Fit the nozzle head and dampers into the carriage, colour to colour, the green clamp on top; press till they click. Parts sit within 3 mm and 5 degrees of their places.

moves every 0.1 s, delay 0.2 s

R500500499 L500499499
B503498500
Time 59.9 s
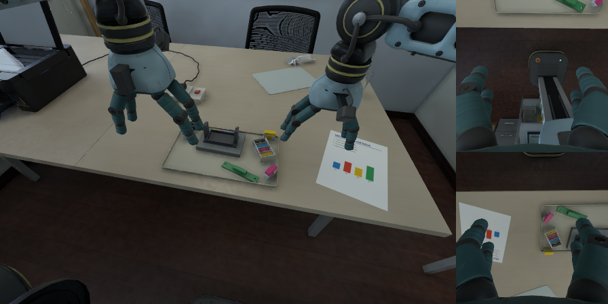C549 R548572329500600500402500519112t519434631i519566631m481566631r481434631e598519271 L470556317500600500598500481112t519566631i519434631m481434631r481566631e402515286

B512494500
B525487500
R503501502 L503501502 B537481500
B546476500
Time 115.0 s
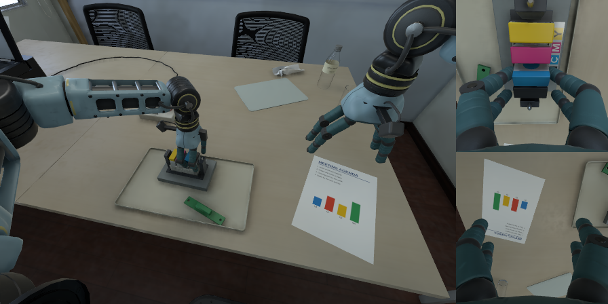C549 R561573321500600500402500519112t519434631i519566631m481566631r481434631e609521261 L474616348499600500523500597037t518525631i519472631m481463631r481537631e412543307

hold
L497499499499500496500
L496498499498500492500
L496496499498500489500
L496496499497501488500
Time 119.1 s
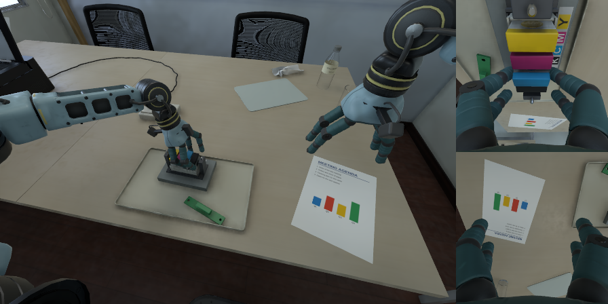C549 R561573321500600500402500519112t519434631i519566631m481566631r481434631e609521261 L472615348530595493524500597037t518525631i519473631m481463631r481537631e401548301

L500500499
hold
hold
L500500499499500498500
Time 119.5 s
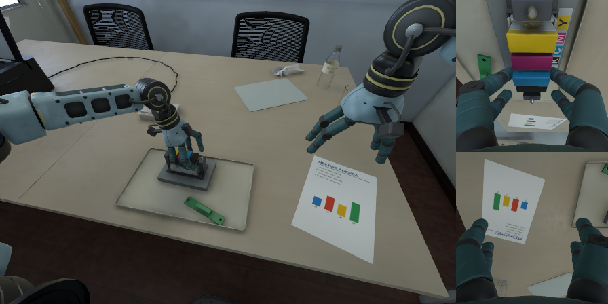C549 R561573321500600500402500519112t519434631i519566631m481566631r481434631e609521261 L472615348530595493524500597037t518525631i519473631m481463631r481537631e401548300

L499499500499500495500
L499497500498500493500
L499497500498500492500
L499497500498499493500
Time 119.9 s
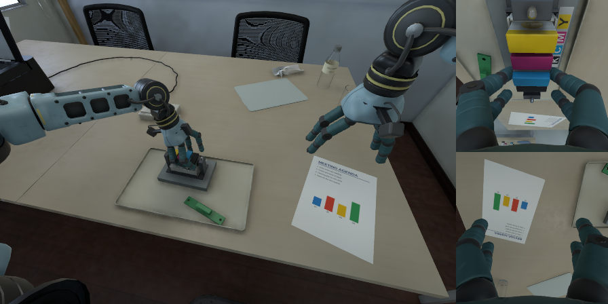C549 R561573321500600500402500519112t519434631i519566631m481566631r481434631e609521261 L472614348533594492524500597037t518525631i519473631m481463631r481537631e401548300

L499499499
L500500499500500498500
hold
L501502499
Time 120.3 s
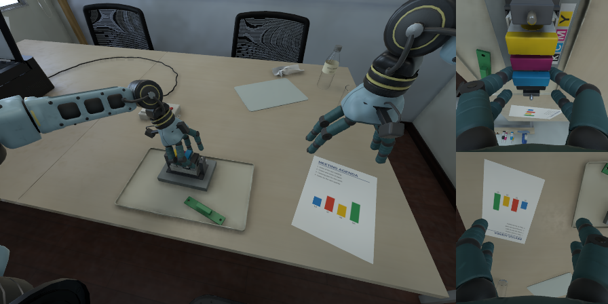C549 R561573321500600500402500519112t519434631i519566631m481566631r481434631e609521261 L472614348539591490524501597037t518525631i519473631m481463631r481537631e399550298

L500502499
L500503499
L500503499
L500503499
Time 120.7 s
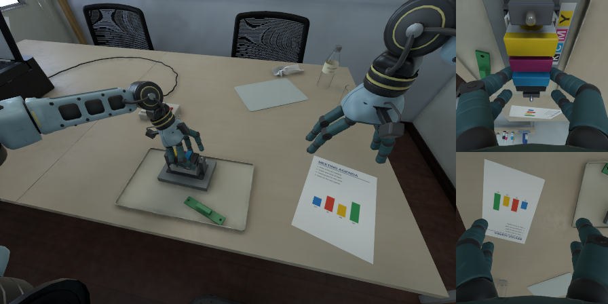C549 R561573321500600500402500519112t519434631i519566631m481566631r481434631e609521261 L472615348539591490524500597037t518525631i519473631m481463631r481537631e399550298

L500502499
L500501499
hold
hold
